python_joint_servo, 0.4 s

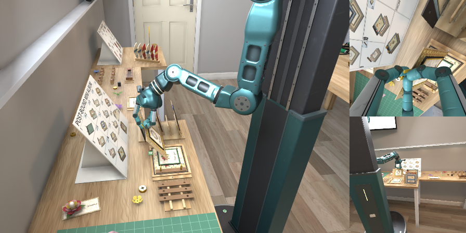R joints 54 -6 110 35 -61 144, 359 -238 153, 26 1 -97, -90 36 -24, 0, tips 0 -4 150, 6 4 134, -6 3 134. Torso joints 806. Base. Camera 607 582 709, -36 -78 -52, -91 42 1
arm.servo_j([0.941, -0.100, 1.913, 0.602, -1.066, 2.519])
arm.gripper.move(0.000)
arm.move_thumb(0.000, -0.004, 0.150)
arm.move_index(0.006, 0.004, 0.134)
arm.move_middle(-0.006, 0.003, 0.134)
torso.move(0.806)
base.move(0.000, 0.000, 0.000)

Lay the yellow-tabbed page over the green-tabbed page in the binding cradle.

arm.servo_j([0.781, 0.041, 1.770, 0.308, -1.240, 2.752])
arm.gripper.move(0.002)
arm.move_thumb(0.000, 0.015, 0.135)
arm.move_index(-0.006, -0.003, 0.124)
arm.move_middle(0.006, -0.004, 0.124)
